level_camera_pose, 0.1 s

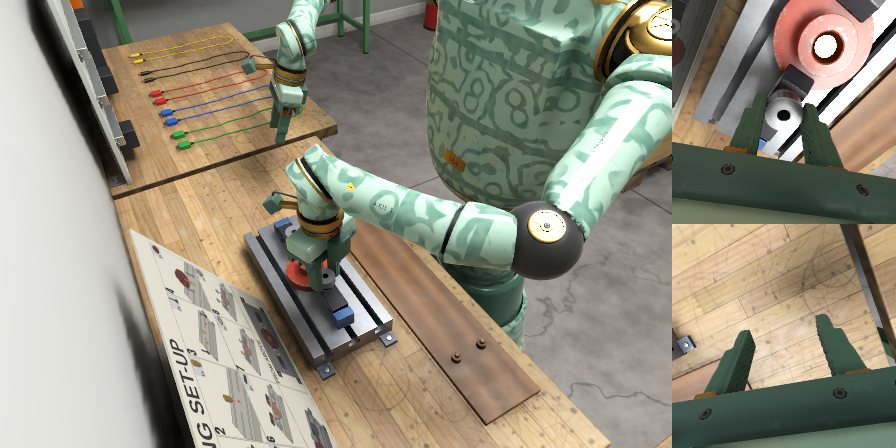R -152 560 905, -29 95 -8, -28 0 96, 59. L -38 594 498, 0 100 0, 65 0 76, 33. Base. Camera 688, -2 69 73, 100 3 0
R462640476471595492472500596059 L491648375500600500565500576033 B500500500

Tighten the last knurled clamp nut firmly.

L491648375500600500565500576048
